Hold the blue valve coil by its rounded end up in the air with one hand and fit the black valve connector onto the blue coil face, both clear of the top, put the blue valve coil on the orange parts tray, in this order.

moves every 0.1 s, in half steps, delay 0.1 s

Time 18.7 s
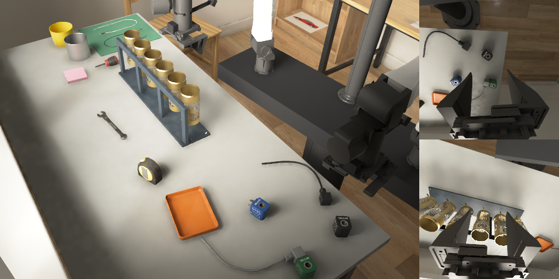C544 R488683545501600501565500424075 L590682404500600500565500424075

hold
R502498498500506498500 L498498500500510500500
R504496499501514494483 L496496497500526500465
R509496494502520490500 L495494497500542502500
R513496486502524488500 L494494501497556505500
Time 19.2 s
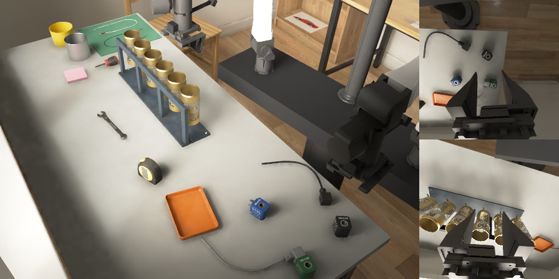C544 R488683545501600501564500423058 L590682404500600500564500423042

R515496478500526488500 L491496504496566507500
R518498473500526488500 L488498508496570507500
R529502469501526486500 L487502512496572507500
R540508465503526484500 L491504516497570505500
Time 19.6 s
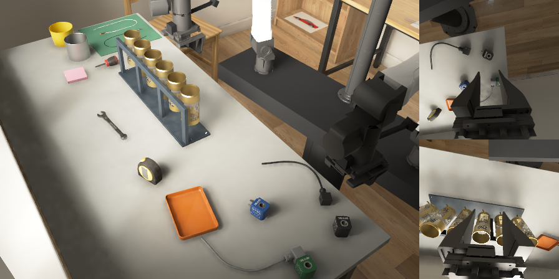C544 R490683543506600502557498418058 L589682404499600499544500410040

R547504460501526484500 L490508520497570505500
R549498457500526488500 L487510522497570505500
R552496455500526490500 L487514524497570505500
R554496454500526490500 L487516524497570505500
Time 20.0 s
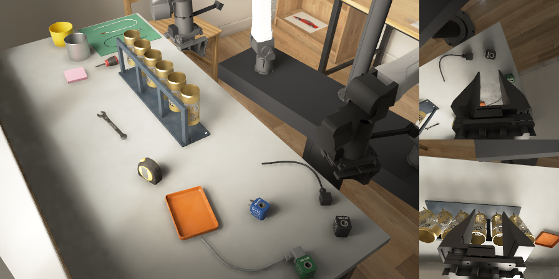C544 R493683539510600502549497413058 L588683407498600499518500402040

R555496452500526490500 L487520526497570505500
R555496450500526492500 L484522527497570505500
R555496452500526492500 L484524529496570507500
R553498451500526492500 L482526529496570507500
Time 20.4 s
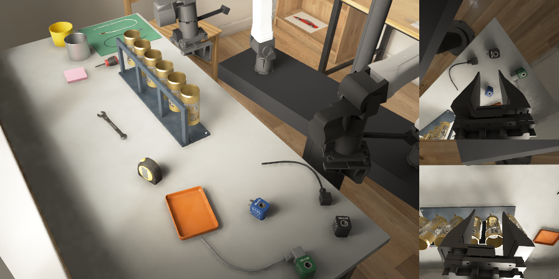C544 R499683533513599501542495409058 L587687410498600500490499400040

R549500449500526492500 L480526529496570507500
R544502446497526493500 L480528531496570507500
R542504445497526495500 L478530530496572507500
R544504446497524495500 L479532533496572507500
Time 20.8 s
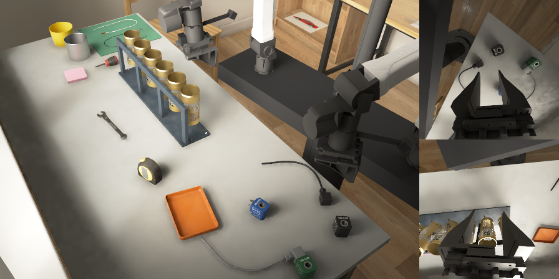C544 R504683527516599500534495406058 L586691415498600500463499407040

R544504446497524495500 L479532533496572507500
R544504444497524495500 L479534533496572507500
R542506443497526493500 L480534531496570507500
R542510443498526491500 L480534531496570507500
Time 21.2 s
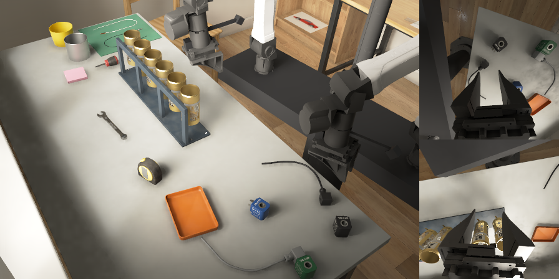C544 R509684520519598499527494404058 L585695419498600500438499421040

R542516443500526490500 L478536530496570507500
R542522443500526488500 L478536530496572507500
R542526445503526486500 L478536528496572507500
R539528447503526486500 L478536528496572507500
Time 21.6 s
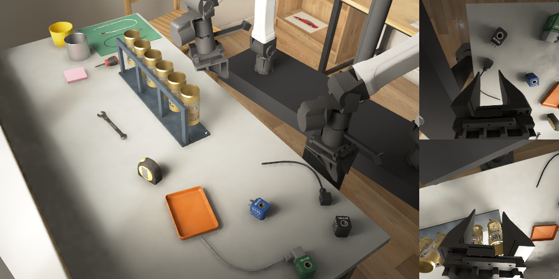C544 R514685514522598497519493402058 L584701424498600500419498441040

R536528452503526486500 L478536526498572508500
R533528456503526486500 L479536524498572508500
R528526461500526488500 L481540523499570506500
R525528468500524488500 L485546522499568504500
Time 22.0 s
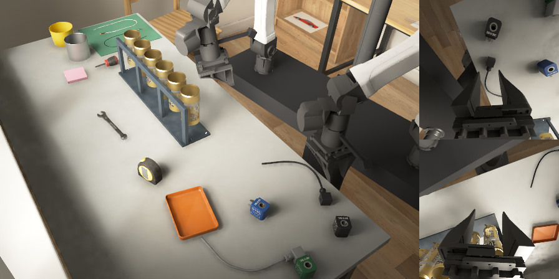C544 R519688509526597497510494401058 L583706427498600500406498466040

R521530476502522488500 L490548520500562502500
R518530481502520488500 L493550517500552500500
R515526487502516490500 L497552514500542498500
R512524490502512492500 L504554511501530496500
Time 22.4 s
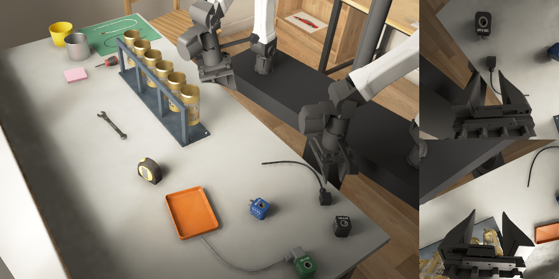C544 R521690506529595495502494400058 L582712429498600501401499489040

R510518492 L506550509499520494500
R509514494501506494500 L509540508
R507512493 L505526507
hold
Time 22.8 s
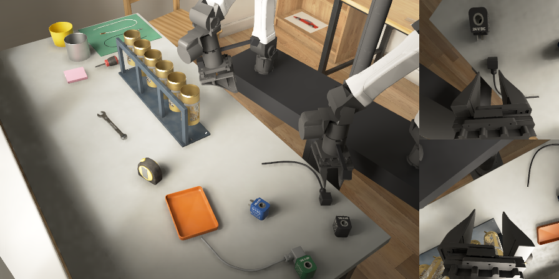C544 R522692506530595494498494400058 L583717430501600501400501498040

hold
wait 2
L503514507500504498500
L486524520503502507500
L471536535507502514500
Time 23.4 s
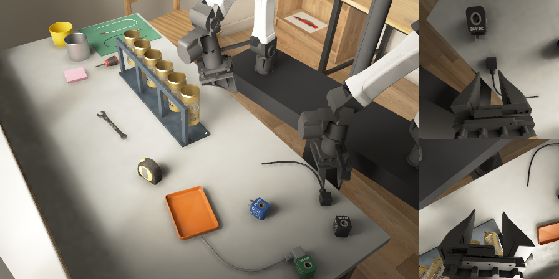C544 R522692506531595494498495400058 L582717430500600501400500498040

L471556543509502516500
L481572545509502514500
L492580537509502508500
L505582527507500504500
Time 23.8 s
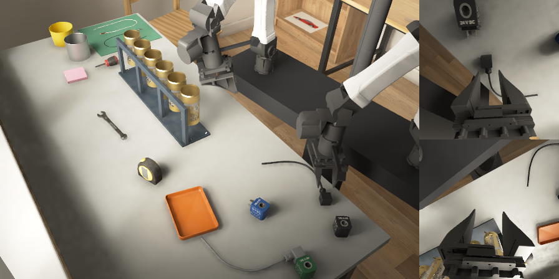C544 R522692506531595494498495400058 L580721434495600502400495500040

L509570518504500499500
L508554512504500499500
L506538509
L502524509
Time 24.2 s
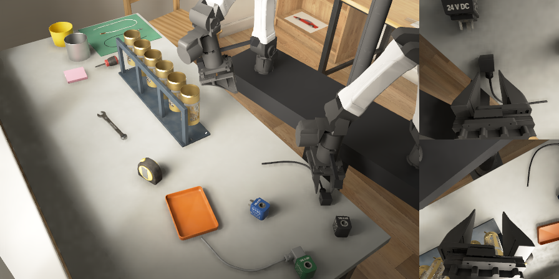C544 R522692506531595494498495400058 L581731436496600504400496500040

hold
L505514507502500498500
L507512507
hold
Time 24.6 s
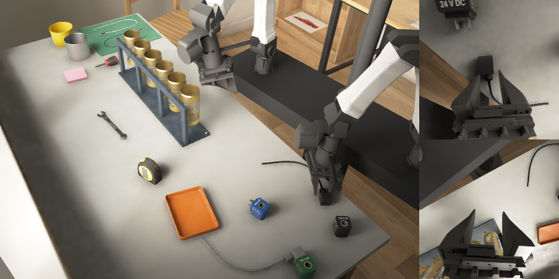C544 R522692506531595494498495400058 L580732436494600504400494500040

hold
hold
L509510508503500496460
hold
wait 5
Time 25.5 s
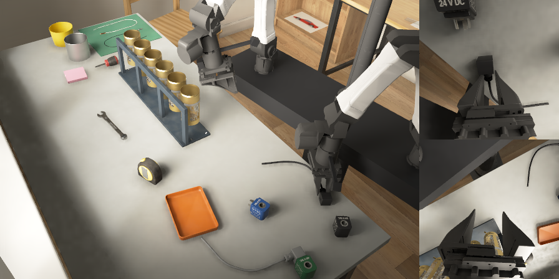C544 R522692506531595494498495400058 L581733436494600505400494500017

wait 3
L500476508498488498500
L492448511496474497500
L482440519497460495500
L463438529495448495500
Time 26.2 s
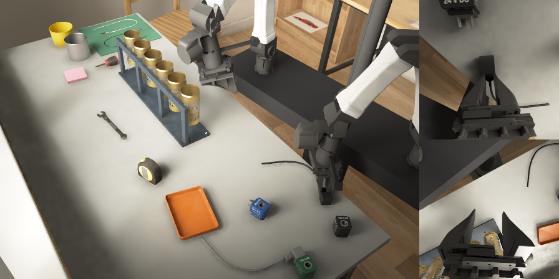C544 R522692506531595494498495400058 L582732437497600504400497497017

L443440540495440497500
L435450548495434497500
L434468556496430491500
L435484560494428489500
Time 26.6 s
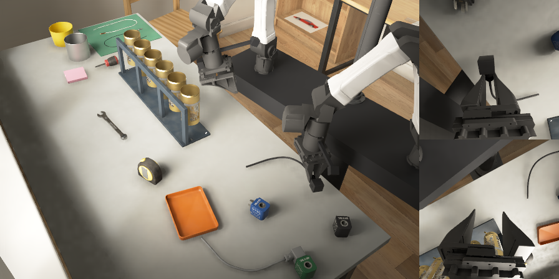C544 R522692506531595494498495400058 L571723442493600503403494477017

L432492566495428487500
L425496569494428489500
L420500572494428491500
L418506571494428491500
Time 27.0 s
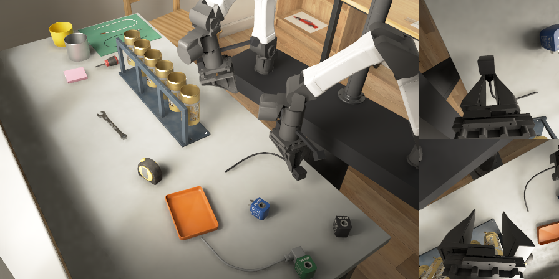C544 R522692506531595494498495400058 L559721451494600502413496452017

L421512570494428491500
L425520569493428493500
L428528563495432493500
L435536558495438495500
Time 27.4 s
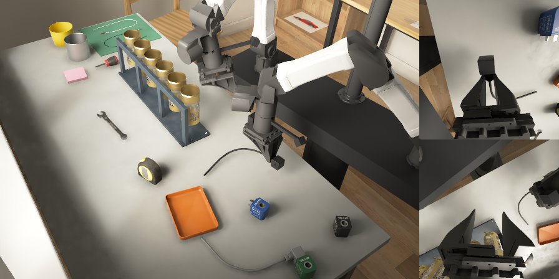C544 R522692506531595494498495400058 L544722461493600500429495430017

L441544547497446495500
L452550537496458497500
L466554526496470497500
L478554518496480497500
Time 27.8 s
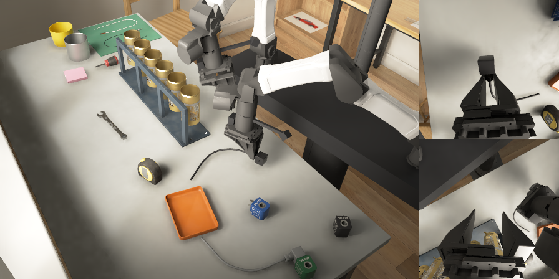C544 R522692506531595494498495400058 L533726468491600500446495416017

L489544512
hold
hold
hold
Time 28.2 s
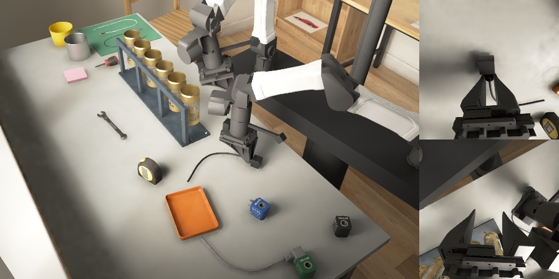C544 R522692506531595494498495400058 L531731469492600499451495413017

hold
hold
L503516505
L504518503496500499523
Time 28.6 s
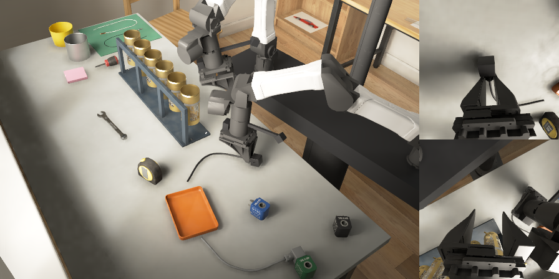C544 R522692506531595494498495400058 L531731469491600499452495413017

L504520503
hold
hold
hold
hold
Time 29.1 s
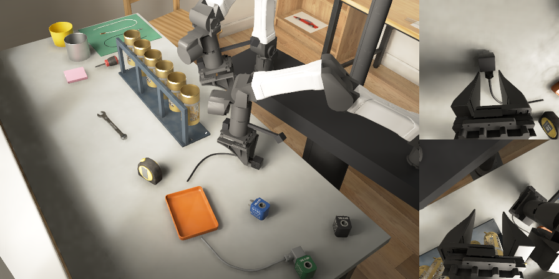C544 R522692506531595494498495400058 L530731469490600499452494413040

hold
L489490506504506509500
R505508497501502496482 L473458505514512521518
L469422490522520535500
L465378471531526547500
L475358442538530557500
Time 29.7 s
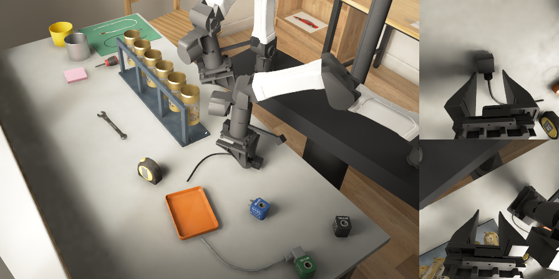C544 R522692506531595494498495400040 L530731468488599500451494413058

R507506497 L476352407540530563500
R513504498504506493500 L481372372540528565500
R515500497504510491500 L491400351536530564500
R511492486500524492500 L499434345534532562500
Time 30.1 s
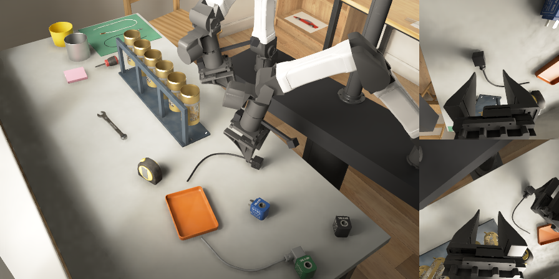C544 R522692506531595494498495400040 L531714458471594516444497417058

R510488471493538493500 L507460346533534560500
R522492451489548492500 L509490353534530556500
R539504430488554489500 L510512361532526553500
R550526406491552486500 L508528379529520549500
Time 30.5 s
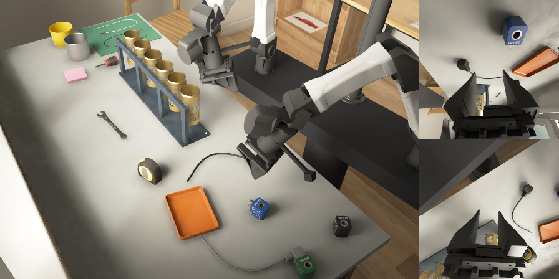C544 R523692504533594492489495401040 L534710434454583531440496420058

R552550382493550482500 L507536405524516542500
R539566359493544482500 L504544440520514533500
R518574342491544482500 L502552472516512520500
R501586341493540484500 L503552496
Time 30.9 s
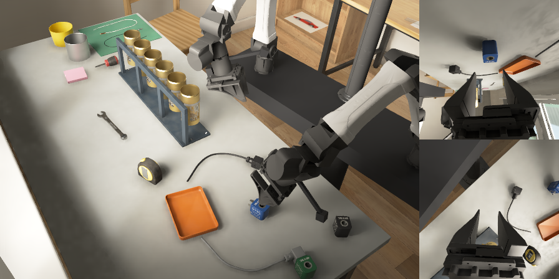C544 R530695494535592483471494404040 L537713416442571540439494421058

R494592350493538486500 L504542509
R490588367492532488500
R490582388494526491500
R495572415495520493500
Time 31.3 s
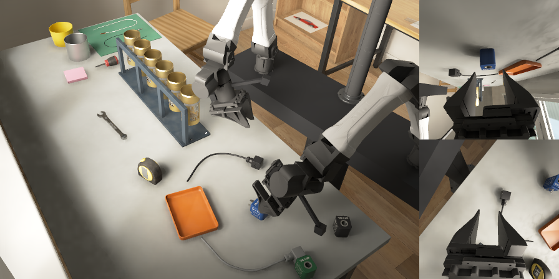C544 R532708478540590480458498409040 L537718415441567545436495423058

R498560440497514493500
R500540459
hold
hold
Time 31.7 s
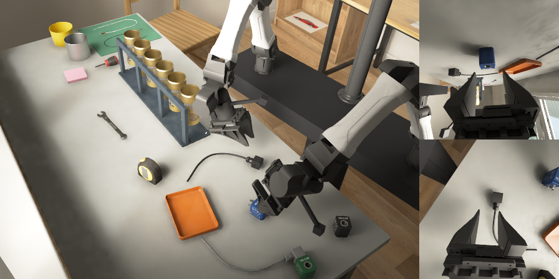C544 R532717470541589478452500412040 L537717415440567545436495423058

hold
hold
hold
hold
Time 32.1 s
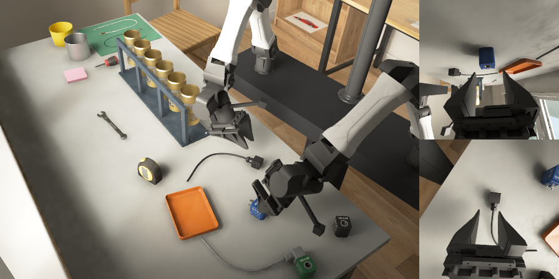C544 R531718468540588476451499413040 L537717415440566545436495423058

R498510469496504497500 L496532511505502503500
R497520456497506495500 L489546516507500506500
R500540451497508493500 L488568520507500504500
R503556454500508492500 L493584523509500498500
R508564463502506492500 L500584522507500495500
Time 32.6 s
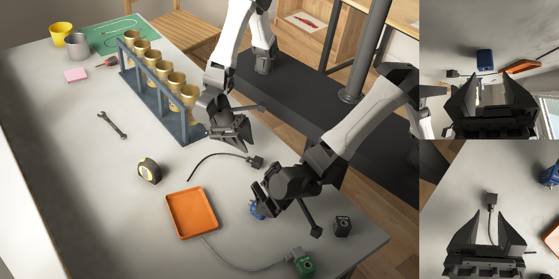C544 R531721465541588476450500414040 L535720415439565545436493423058

R507562473 L502572523506500493500
R507552477 L502550521
R504538478499502496500
hold
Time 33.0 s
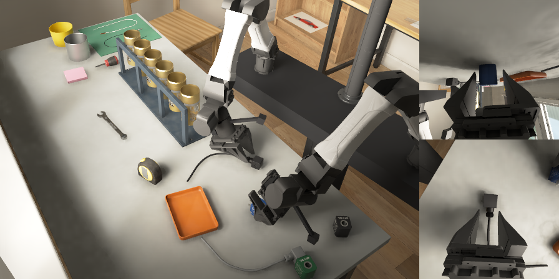C544 R532729464543587478448504414040 L535728417440566546436496423058

L502520511
hold
hold
hold
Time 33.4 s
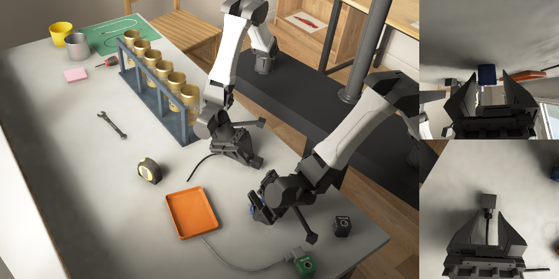C544 R532731463543587477448504415040 L534728417440565546436496423058

R502504488
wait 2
R502504488496500497484 L508522512503500496460
L508522512503500496460
L508522512503500496460
L508522512503500496464
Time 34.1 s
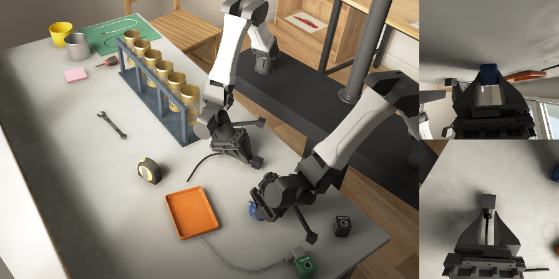C544 R532731463543587477448503414024 L534728417440565546436495423036

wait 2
R507508495500500498500
R517516507503500495500
R520520512
R520522512
R520520512505502495500
hold
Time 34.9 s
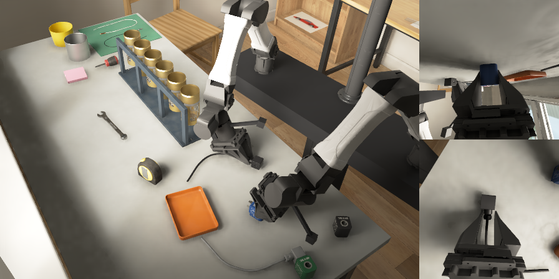C544 R533731463543587477449503414024 L534728417439565546436495423036

R513514505
hold
hold
hold
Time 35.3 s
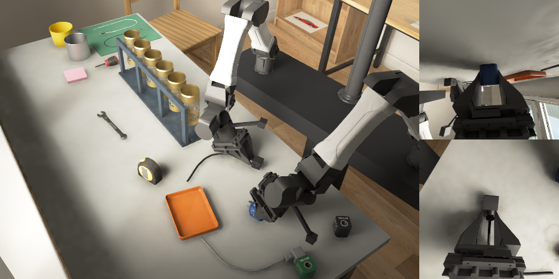C544 R534732464544587478448504415024 L534728417439565546436495423036

R509512506503500495476
hold
hold
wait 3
R507472514505500495500 L520526514504500489500
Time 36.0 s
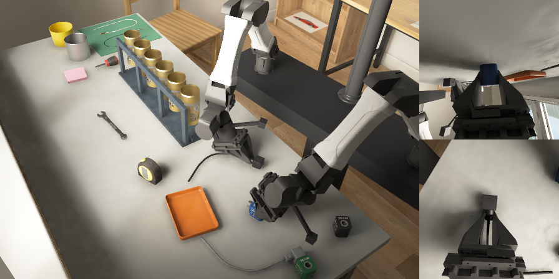C544 R534732463544587477448504415017 L534728417439565546436495423036

R504434519509500494500 L525522515507498485500
R493392515507502495500 L503492507504492493500
R479352502504504501500 L476456495500486502500
R460324488494508507500 L458428496498472510500
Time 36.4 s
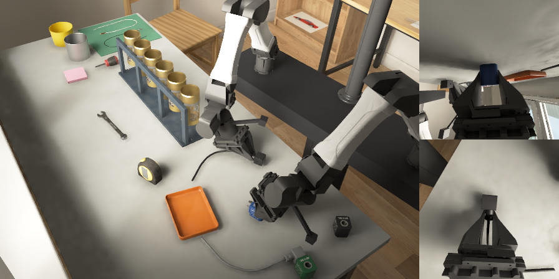C544 R535728466546587481448509415017 L534728417439565546437496423036

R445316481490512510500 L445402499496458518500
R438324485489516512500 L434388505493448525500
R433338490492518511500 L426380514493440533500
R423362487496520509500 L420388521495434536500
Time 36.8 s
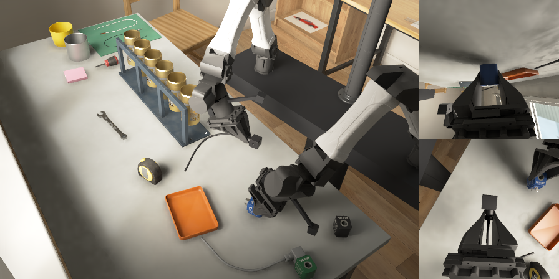C544 R527705462541587473444500417017 L531722418434565537447496415036

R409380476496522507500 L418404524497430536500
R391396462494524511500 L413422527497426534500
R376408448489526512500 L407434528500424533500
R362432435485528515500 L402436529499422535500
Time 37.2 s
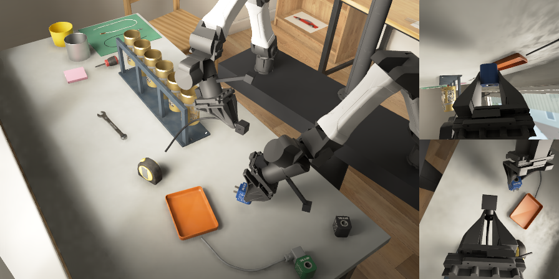C544 R515688457533587464438492422017 L524715424422560519470490405036

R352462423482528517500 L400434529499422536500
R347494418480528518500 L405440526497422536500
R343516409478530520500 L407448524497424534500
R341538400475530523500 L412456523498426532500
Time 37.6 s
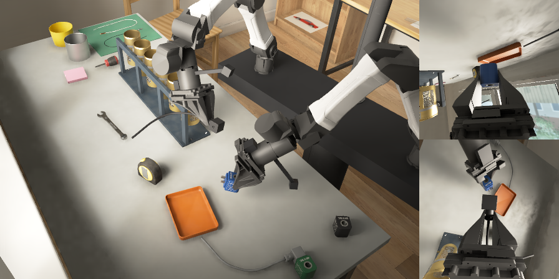C544 R497680447522585453431480431017 L515711431416553495497487401036

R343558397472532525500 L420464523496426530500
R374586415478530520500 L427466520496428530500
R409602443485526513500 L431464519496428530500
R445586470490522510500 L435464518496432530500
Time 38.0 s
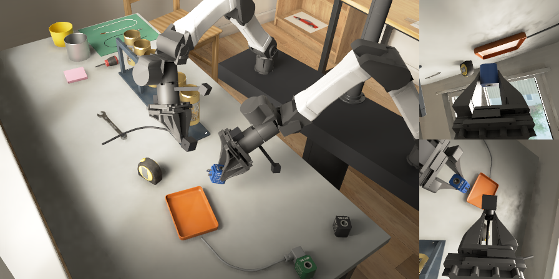C544 R480687437509582444425468441017 L506709437416546472524486404036

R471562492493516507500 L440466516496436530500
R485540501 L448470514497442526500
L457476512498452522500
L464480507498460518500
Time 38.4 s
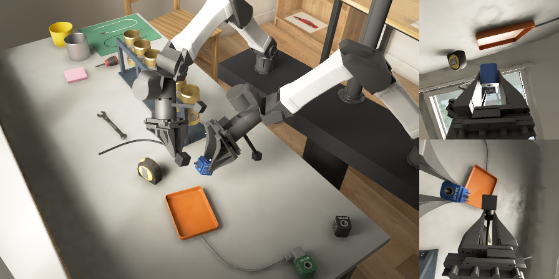C544 R478698435505582442422467446017 L497706441420537453546489412036

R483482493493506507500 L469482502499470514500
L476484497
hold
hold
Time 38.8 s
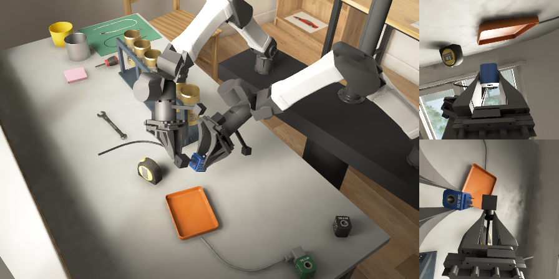C544 R477698435504581441422465447017 L493704442424533444557492418036

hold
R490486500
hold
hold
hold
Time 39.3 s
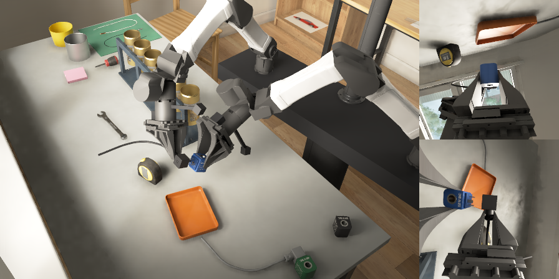C544 R477698435504581441422465448017 L494704441425533443558491419036

R489484496491498513500 L484492497509494508500
R487484493486494520500 L479494494518492510500
R487486493485492525500 L475490491524492511500
R489484496482490527500 L473484493528490512500
R489478496 L473484493524492511500
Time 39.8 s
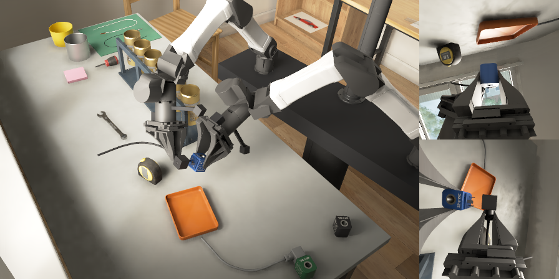C544 R477700435503580440423463447017 L493704441426534442560495420036

R489470496 L476486489518494510500
L482490490
hold
L487498495505498505500
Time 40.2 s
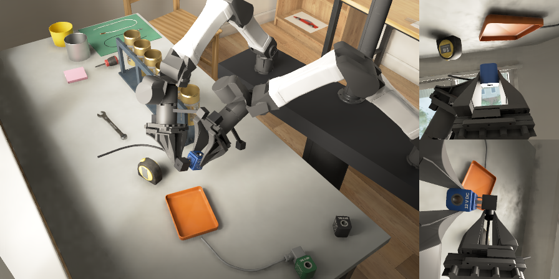C544 R477701435500578437427457446017 L491702440426536444562504421036

R492470498494500509500 L487496495
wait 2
R495466503494498509500 L487494495505498507500
R499464506494496511500 L485494495505496507500
R502464509496496509500 L485490495504496509500
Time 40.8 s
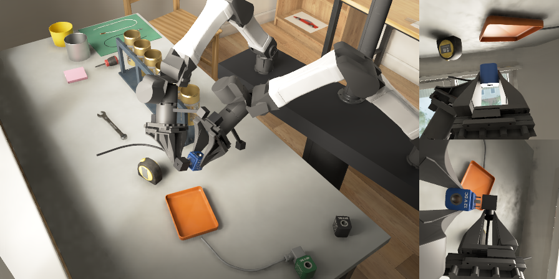C544 R477701434499577437428456447017 L491702440426537444562505421036

R506470509496496507500 L482484490504496511500
R515486515502496502500 L477468483503494515500
R525502519507494497500 L472454476504492521500
R526508522509494496500 L471450474503490523500
